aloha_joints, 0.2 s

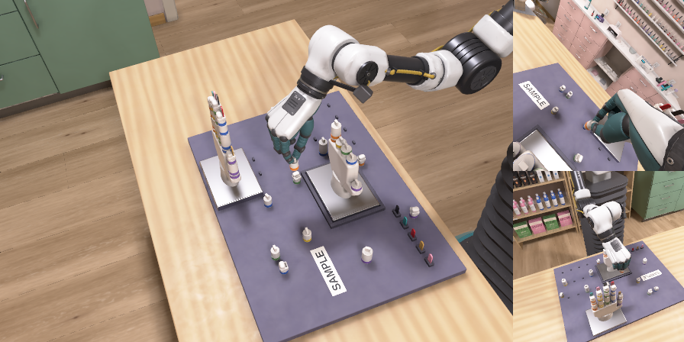R joints 35 8 84 13 -79 -7, 619 -268 1018, 6 2 -100, 99 12 6, 0, tips 15 39 124, 16 53 125, 6 44 64, -10 41 57, -21 40 52. Torso joints 451. Base. Camera 952 329 1783, -25 -60 -76, -87 48 -9
[0.613, 0.136, 1.464, 0.223, -1.377, -0.119, 0.00, 0.015, 0.039, 0.124, 0.016, 0.053, 0.125, 0.006, 0.044, 0.064, -0.010, 0.041, 0.057, -0.021, 0.040, 0.052, 0.451, 0.000, 0.000, 0.000]

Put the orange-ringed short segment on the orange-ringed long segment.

[0.543, 0.120, 1.673, 0.098, -1.498, 0.055, 0.00, 0.018, 0.063, 0.113, 0.021, 0.030, 0.114, 0.006, 0.045, 0.064, -0.010, 0.041, 0.057, -0.021, 0.040, 0.052, 0.451, 0.000, 0.000, 0.000]
